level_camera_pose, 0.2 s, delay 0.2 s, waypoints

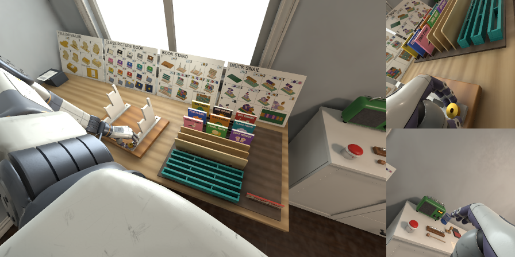R 594 373 47, 32 85 43, 50 -53 68, 96, tips 15 -12 123, 21 106 124, 4 106 125, -13 107 122, -28 104 102. L -325 696 430, 0 100 0, -93 0 -36, 24, tips 17 -28 124, 24 -66 125, 7 -67 124, -9 -41 58, -22 -40 53. Base. Head 37 52. Camera 750, 0 79 61, 100 0 0
R649593262532585543550447568096t500500500i500500500m500500500r500500500l500500500 L419674357500600500407500464024t500500500i500500500m500500500r500500500l500500500 B500500500 E500500

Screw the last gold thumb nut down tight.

R648593262533584543550446568096 L419674358501600500402501480022t499496500m500500501r500500506l501501505 E497500
